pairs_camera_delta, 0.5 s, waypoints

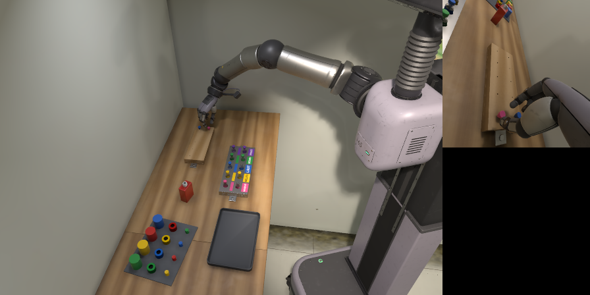R -52 -98 1379, 3 77 64, -75 44 -49, 10, tips 12 24 104, 13 55 105, 6 36 62, -8 34 55. Base. Camera 889, -6 -75 -66

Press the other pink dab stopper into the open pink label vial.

position x=+1 y=+12 z=+10 rotation rx=+0.0 ry=-0.1 rz=+0.1 grip=-1 thumb thumb_x=+0 thumb_y=-1 thumb_z=+0 index index_x=+0 index_y=-1 index_z=-1 middle middle_x=+0 middle_y=+0 middle_z=+0 ring ring_x=+0 ring_y=+0 ring_z=-1 | base forward=+0 left=+0 turn_left=+0.0
